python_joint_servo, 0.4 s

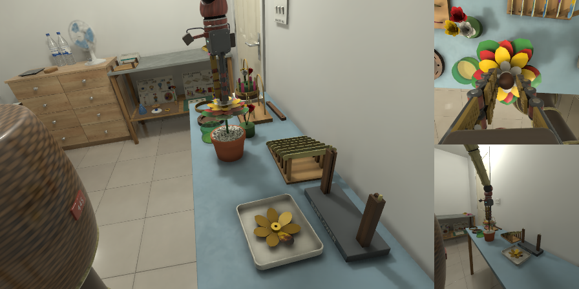R joints -28 31 30 81 0 38 28, 580 295 234, 0 -1 -100, 0 -100 1, 32. Torso joints 418. Camera 440 -386 489, 12 84 -54, 97 -22 -12
arm.servo_j([-0.493, 0.539, 0.517, 1.422, -0.004, 0.664, 0.495])
arm.gripper.move(0.032)
torso.move(0.418)

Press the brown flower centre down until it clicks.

arm.servo_j([-0.493, 0.508, 0.505, 1.433, -0.004, 0.695, 0.495])
